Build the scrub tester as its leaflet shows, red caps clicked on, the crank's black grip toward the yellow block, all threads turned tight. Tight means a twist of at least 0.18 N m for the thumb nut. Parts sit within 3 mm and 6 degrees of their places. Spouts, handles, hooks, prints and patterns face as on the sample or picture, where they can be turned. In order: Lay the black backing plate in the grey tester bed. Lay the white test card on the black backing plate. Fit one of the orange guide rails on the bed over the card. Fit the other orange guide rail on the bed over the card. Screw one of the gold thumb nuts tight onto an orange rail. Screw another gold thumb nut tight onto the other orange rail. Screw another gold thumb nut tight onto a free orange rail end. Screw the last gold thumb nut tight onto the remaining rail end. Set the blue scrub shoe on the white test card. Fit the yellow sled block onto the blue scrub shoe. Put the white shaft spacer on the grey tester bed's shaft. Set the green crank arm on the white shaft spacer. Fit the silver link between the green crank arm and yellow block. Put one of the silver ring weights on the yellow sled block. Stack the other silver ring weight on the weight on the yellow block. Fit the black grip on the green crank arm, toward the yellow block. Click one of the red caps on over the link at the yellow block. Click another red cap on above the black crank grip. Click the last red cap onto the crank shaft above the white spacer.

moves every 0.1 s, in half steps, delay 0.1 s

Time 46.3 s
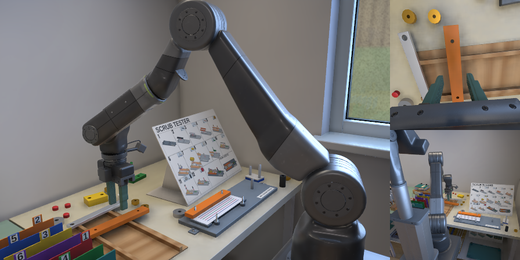C514 R446609473500600500575500433043e505489436

hold
R503514500
R503532500
R503544500
R503546500
R501538499
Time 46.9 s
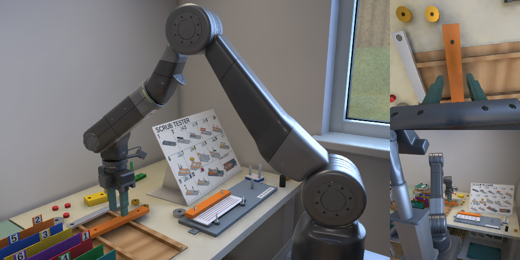C514 R446615473500600500575500433043e502492437

R501524499
R503512500
hold
hold
R501498499500500500482
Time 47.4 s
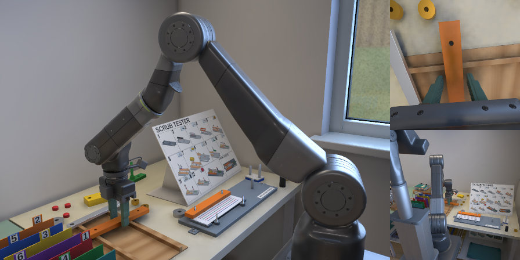C514 R446621473500600500575500433043e499495438

hold
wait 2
R503498500500500500492
hold
R501498501500500500492
hold
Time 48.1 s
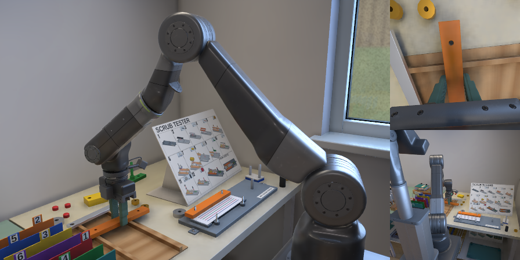C514 R446621473500600500575500433030e499495438

hold
R503478500
R508456500
R530440504
R555438510499498501500
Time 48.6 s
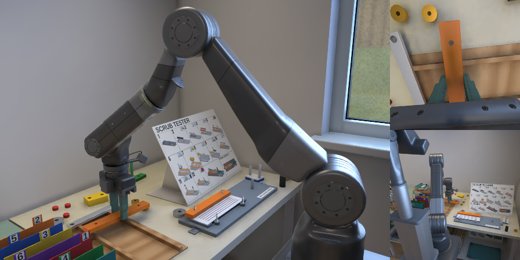C514 R447616473501600500575500433030e501492438

R581450513
R599468517500496500500
R607482520
R610492520501498499500
R612500519501498499500
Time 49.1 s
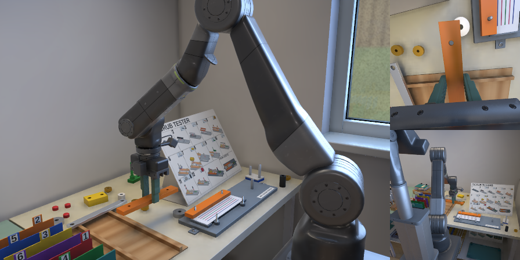C514 R472606478500600500576500435030e518480438

R609502519500496500500
R609504519
R609506519500498500500
R609506519501498499500
R609508519501498499500
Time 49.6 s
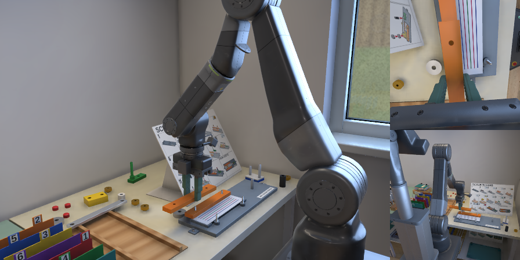C514 R501608483499600500578500437030e532474441

R605510517501496499500
R595512516
R575514513
R551514509500498500500
R527510504
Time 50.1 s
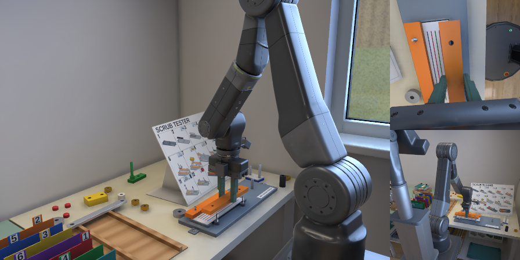C514 R526612487500600500579500439030e542472445

hold
hold
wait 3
R499498499
hold
hold
